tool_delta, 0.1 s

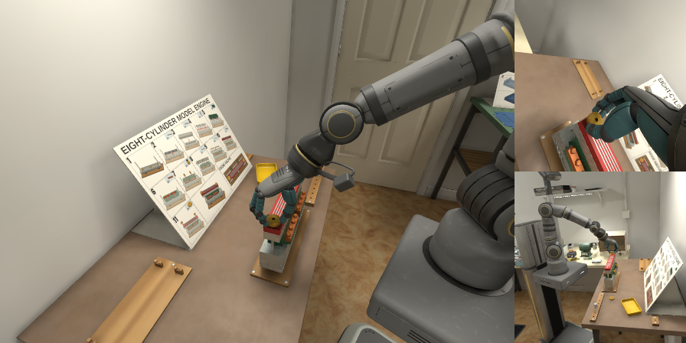R 29 347 370, 1 100 0, -100 1 -5, 20, tips 15 23 104, 21 55 105, 6 57 105. Base. Camera 521, -1 54 84, 100 1 0

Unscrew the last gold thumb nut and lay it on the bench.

R497501500499500450485t496513496i498493498m500491497 B500500500
